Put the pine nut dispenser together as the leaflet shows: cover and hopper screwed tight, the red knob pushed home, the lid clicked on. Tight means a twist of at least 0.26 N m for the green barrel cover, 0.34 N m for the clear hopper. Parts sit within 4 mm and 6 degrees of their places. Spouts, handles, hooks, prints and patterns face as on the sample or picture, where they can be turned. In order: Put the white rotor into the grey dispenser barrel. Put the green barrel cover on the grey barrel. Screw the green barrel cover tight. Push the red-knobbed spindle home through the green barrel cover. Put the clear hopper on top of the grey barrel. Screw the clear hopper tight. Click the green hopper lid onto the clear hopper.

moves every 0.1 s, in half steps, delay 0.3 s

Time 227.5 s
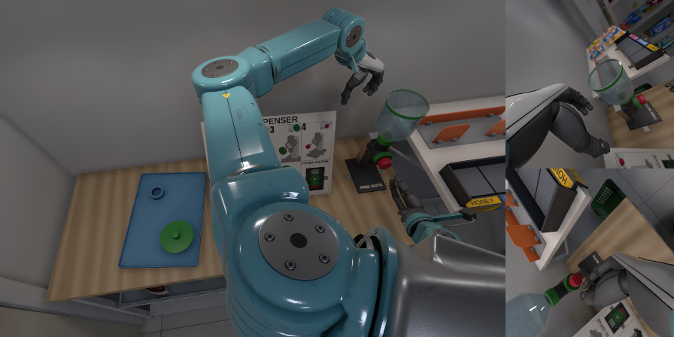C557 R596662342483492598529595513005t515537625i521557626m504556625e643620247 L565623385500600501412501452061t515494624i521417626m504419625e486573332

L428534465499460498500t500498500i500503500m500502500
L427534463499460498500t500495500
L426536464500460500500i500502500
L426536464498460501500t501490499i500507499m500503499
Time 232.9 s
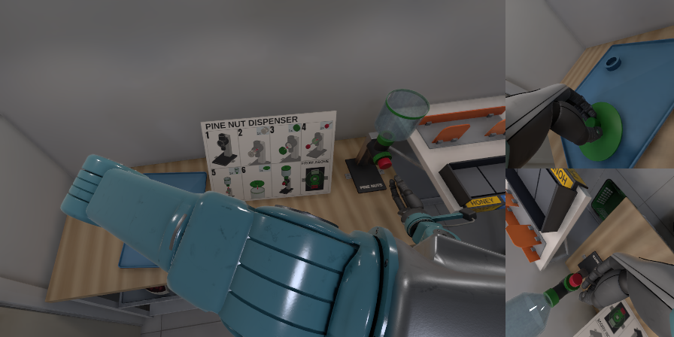C557 R596662342483492598529595513005t515537625i521557626m504556625e643620247 L434701322500600500597500477021t516471624i521437625m504435625e445586296

Lt501483495i500509496m500505498
Lt502480494i499510496m501506498
hold
L500494500m500507497
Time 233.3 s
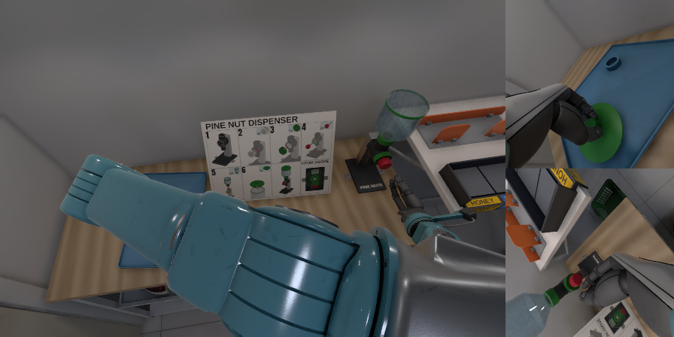C557 R596662342483492598529595513005t515537625i521557626m504556625e643620247 L434701322500600500597500477018t515471624i521441626m504437625e445586296

L500484500i500511496
L504468500500502500500
L513452501500504500500
L527442509500506500500
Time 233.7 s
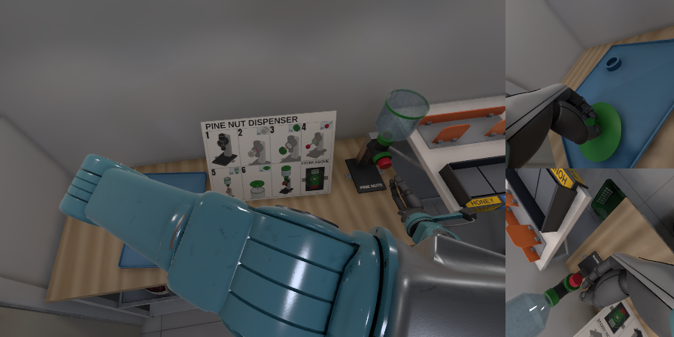C557 R596662342483492598529595513005t515537625i521557626m504556625e643620247 L434700322500600500597500477014t516468624i521441625m504437625e445585296

L546436516500512500500t501482494m501507497
L564436524500516500500t502479493i498512495m501508497
L576440528500520500500t502477491i498514494m501509496
L584444532500522500500t502476491m501510496
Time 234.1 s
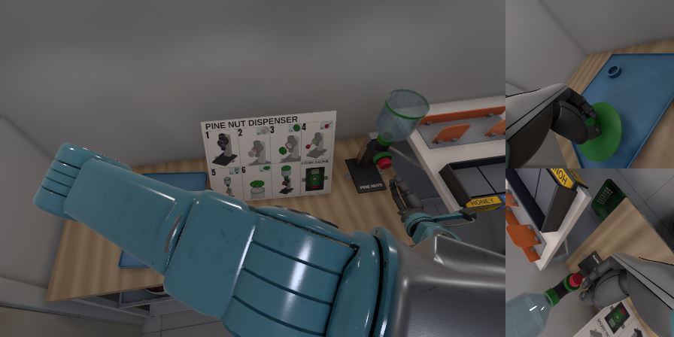C557 R596662342483492598529595513005t515537625i521557626m504556625e643620247 L438689323500600500596500474014t516468624i522442625m503437625e441578295

L587446533500524500500
L588446535499524498500
L588448535499524498500
L588448535500524500500
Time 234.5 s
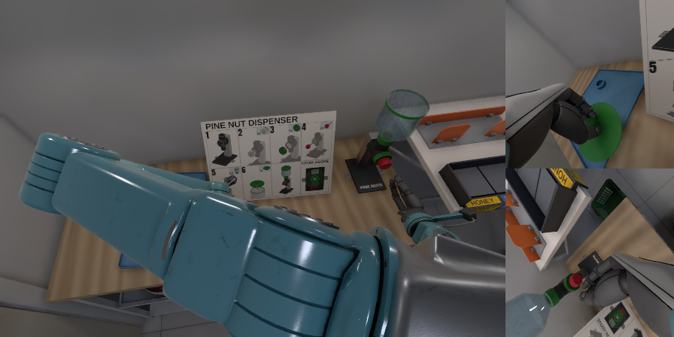C557 R596662342483492598529595513005t515537625i521557626m504556625e643620247 L452678328499600501592501461013t516468624i521442625m504437625e440572295

L588446532500524500500
L588446532500522500500
L587446533500522500500
L587448533500524500500
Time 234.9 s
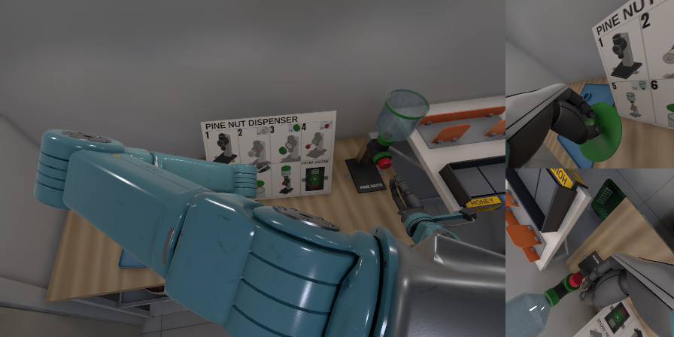C557 R596662342483492598529595513005t515537625i521557626m504556625e643620247 L474665336500600500583501444013t516468624i520442625m504437625e442573298

L587448533499524498500e532514536
L588446535499524498500e537512540
L589446534500524500500e541514543
L588446532500522500500
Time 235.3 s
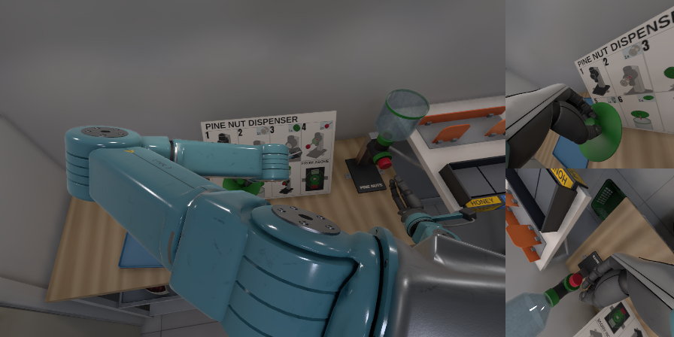C557 R596662342483492598529595513005t515537625i521557626m504556625e643620247 L492654343500600500572501431013t516468624i520442625m504437625e446576303

L587446533500522500500
L587446533500524500500
L588446535500524500500
L587446533500524500500
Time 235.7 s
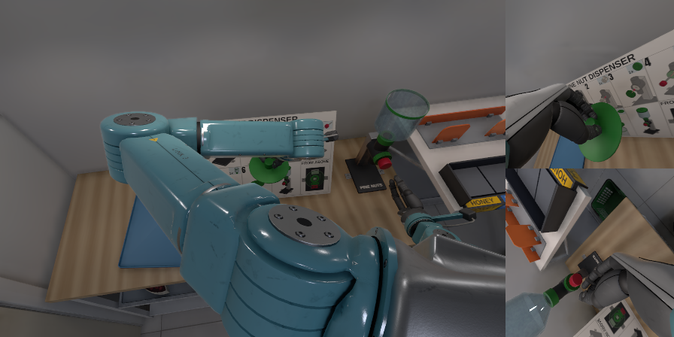C557 R596662342483492598529595513005t515537625i521557626m504556625e643620247 L511642350500600500559500419013t516468624i520442625m504437625e455579312

L587446533500522500500
L587446533499522498500
L588446535501524497500e566482537
L587446533502524499500e566476534
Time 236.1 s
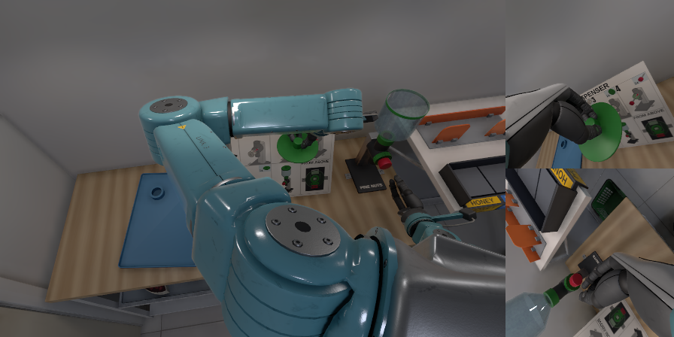C557 R596662342483492598529595513005t515537625i521557626m504556625e643620247 L527632356499600500546500411013t516468624i520442625m504437625e467581321

L587446533502524499500
L588448532500524500500
L588450532500524500500t501483494i500510496m500508497
L592458530502526499500t501484495i500509497
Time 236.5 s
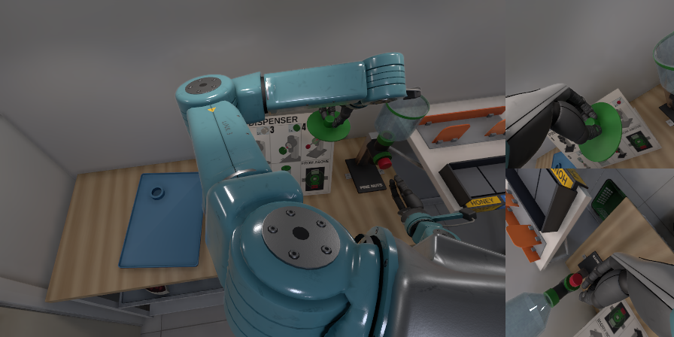C557 R596662342483492598529595513005t515537625i521557626m504556625e643620247 L548619364500600500528500404013t516468624i520442625m504437625e481578329

L593468529502526499500t502481493i500511496
L598480528502528499500t502478492i499512495m501509496
L601490526500530500500t502476491i499514495m501510496e576482504
L596498522500530500500e571484500
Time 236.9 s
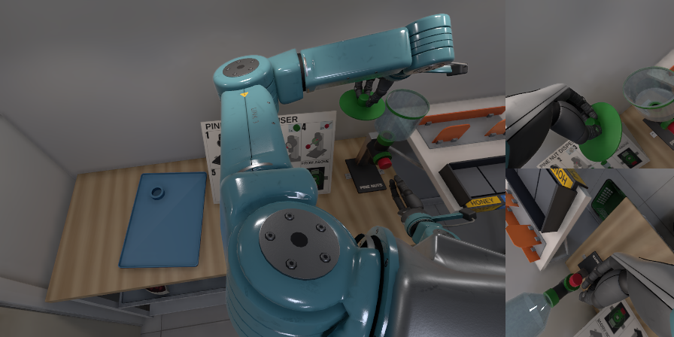C557 R596662342483492598529595513005t515537625i521557626m504556625e643620247 L568609370500600500510500400014t516468624i521442625m504437625e496573334

L585498520501526497500e564486497
L564500516501520497500
L542500511502514499500
L522502505502508499500
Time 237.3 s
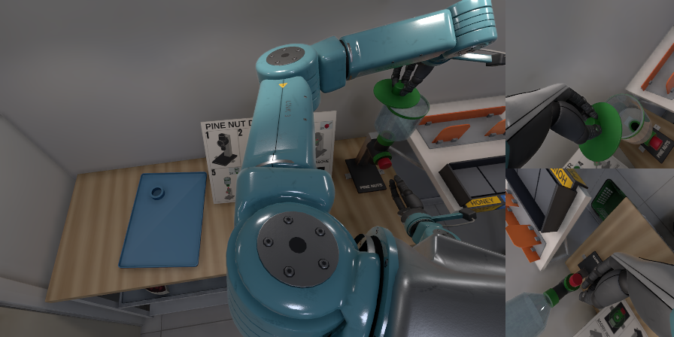C557 R596662342483492598529595513005t515537625i521557626m504556625e643620247 L588607375499600500489499401013t516468624i522443625m504437625e513570335

L510500501t502479492i498511495
Lt501484495i498508497m500508497
hold
hold
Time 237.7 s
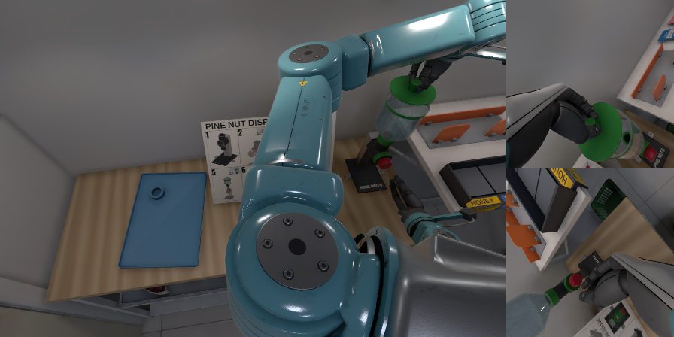C557 R596662342483492598529595513005t515537625i521557626m504556625e643620247 L597607377500600500480500402013t516468624i522443625m504437625e521568334

hold
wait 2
L500506500
L503514501504500500500
L507524500507500500500
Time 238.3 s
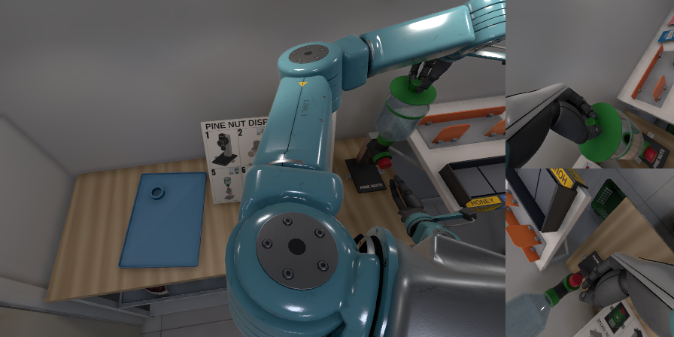C557 R596662342483492598529595513005t515537625i521557626m504556625e643620247 L597607377500600500480500402014t516468624i521442625m503437625e521568334

L508530497509500499500
L506528499507500500500
L503522498
L502516499
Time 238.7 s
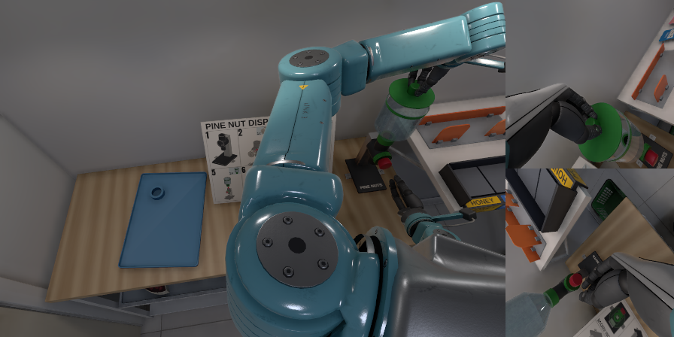C557 R596662342483492598529595513005t515537625i521557626m504556625e643620247 L597611378500600504480504402014t516468624i521442625m503437625e521570333

L501512497
L500508500496500500500
L500508500494500501500
L501506502496500500500
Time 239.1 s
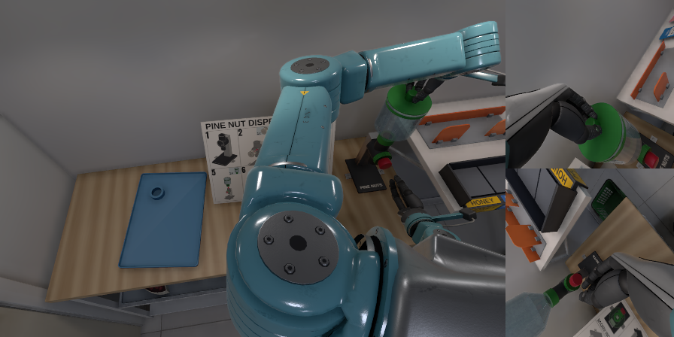C557 R596662342483492598529595513005t515537625i521557626m504556625e643620247 L598615377500600506480506402014t516468624i521442625m503437625e521573333

L499504503
L498502501498500501500
hold
hold
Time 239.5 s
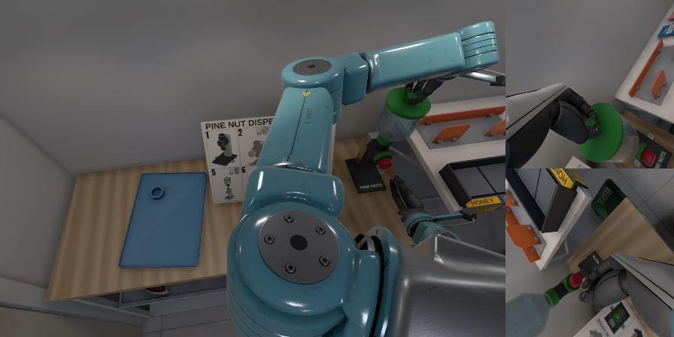C557 R596662342483492598529595513005t515537625i521557626m504556625e643620247 L598617377500600503480503402014t516468624i521442625m503437625e522574332

L500506500t501481493i500512495m501509496
L498512501t502474490i499516493m501511495
L498522501t502470487i499518492m501512494
L498530501t503467485i499519491m501513494
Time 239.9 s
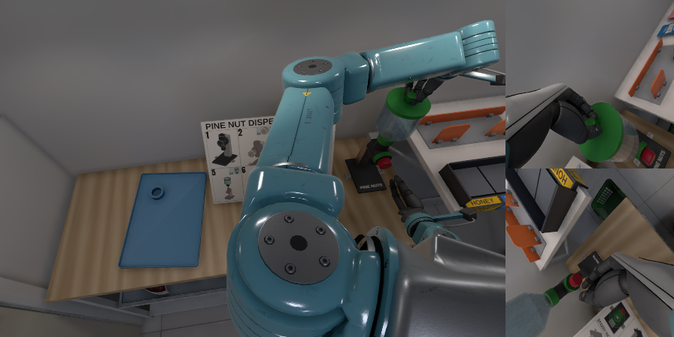C557 R596662342483492598529595513005t515537625i521557626m504556625e643620247 L598617377499600502480502402014t516468624i521442625m503437625e522573332

L498534501
L499538503m501512495
Lt503470486i494509495
hold
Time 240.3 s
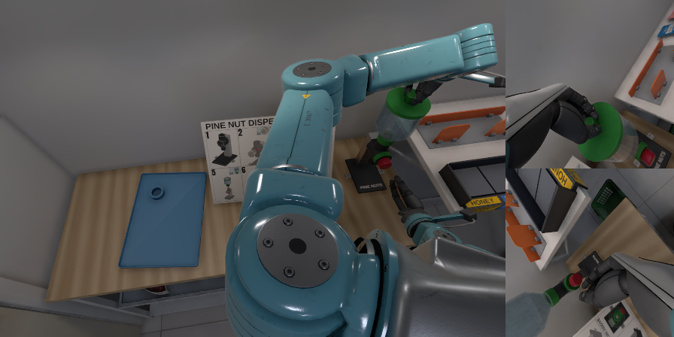C557 R596661341483492598529595513005t515537625i521557626m504556625e643620247 L598618377500600503480503402009t516466623i525448623m504437624e522574332

hold
Li499509496
hold
L492534510
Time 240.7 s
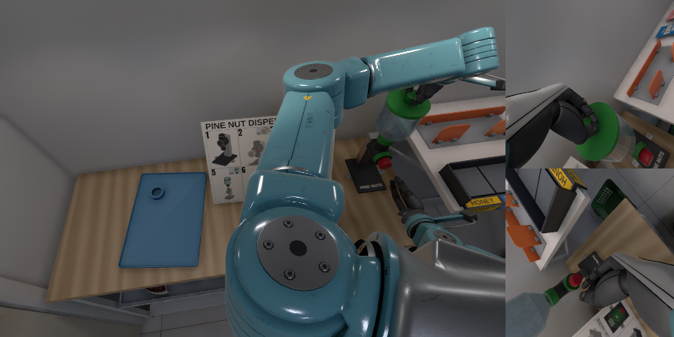C557 R596661341483492598529595513005t515537625i521557626m504556625e643620247 L599618376500600504479504402006t512464622i520452621m502434624e523575332

L492538510
L492544510
L492550510
L492554510
L492556510
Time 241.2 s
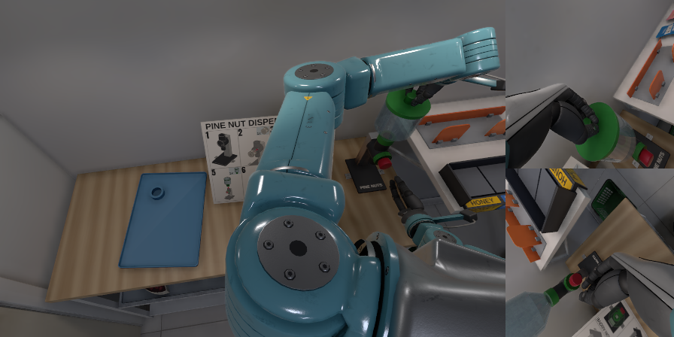C557 R596661341483492598529595513005t515537625i521557626m504556625e643620247 L599618376500600504480504402005t513464622i520453621m502434624e523575332

L492558510
hold
hold
L502506511498500501500
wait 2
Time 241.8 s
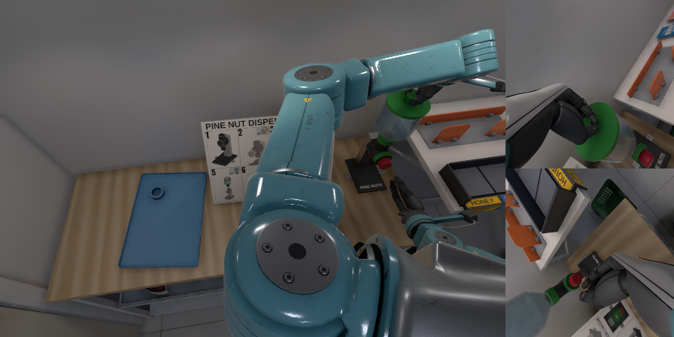C557 R596661341483492598529595513005t515537625i521557626m504556625e643620247 L599618376500600505480505402005t513464622i520453621m502434624e523575332

hold
hold
Lt503485495i500504498m501508498
Lt500499500i500499500m500501500
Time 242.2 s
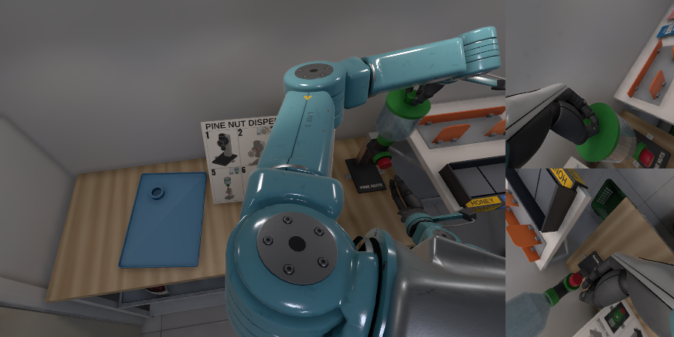C557 R596661342483492598529595513005t515537625i521557626m504556625e643620247 L599618376500600504480504402005t513464622i520455621m502435625e523575332

Lt500501500m500499500
Lt500501500i500497501m500498500
Lt501500499i500496501m500497500
Lt501501499i500495501m500497500
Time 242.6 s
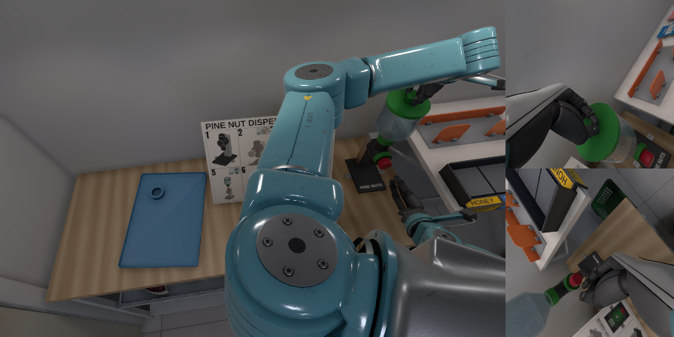C557 R596661341483492598529595513005t515537625i521557626m504556625e643620247 L599618376500600504480504402007t512466623i521455620m502434625e523575332

Lt503508501i501479504m501492500
Lt504510502i501473505m501494500
Lt505511502i501469505m501498500
Lt504510502i500488502m501502500
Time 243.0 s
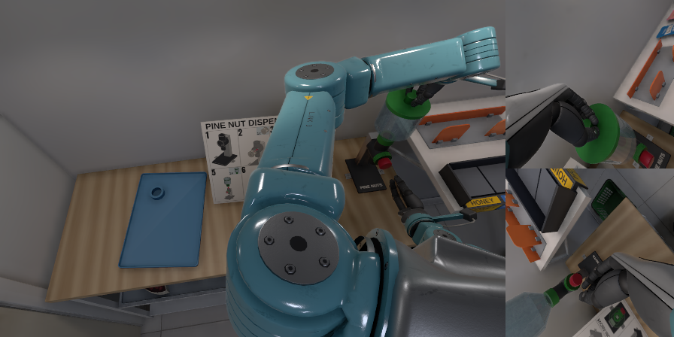C557 R596661342483492598529595513005t515537625i521557626m504556625e643620247 L600618377500600504480504402011t511469622i520455619m502431625e524575332

L499506498t504510502i500500501m501503500
L496504498497500499500t504510502i500505500
L493500497494500499500
L490498499493500500500
